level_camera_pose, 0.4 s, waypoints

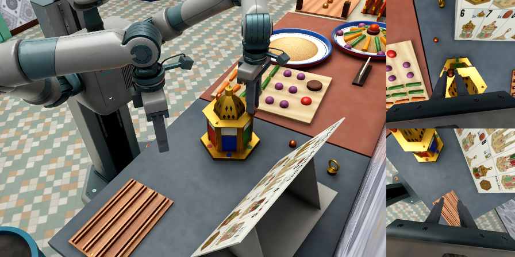R -122 554 577, 0 100 0, 23 0 -97, 42. L 134 642 796, 0 100 0, -54 0 -84, 22. Base. Camera 794, -5 67 74, 100 8 0
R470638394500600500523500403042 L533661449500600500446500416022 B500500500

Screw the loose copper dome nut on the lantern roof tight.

L533661449500600500444500417037
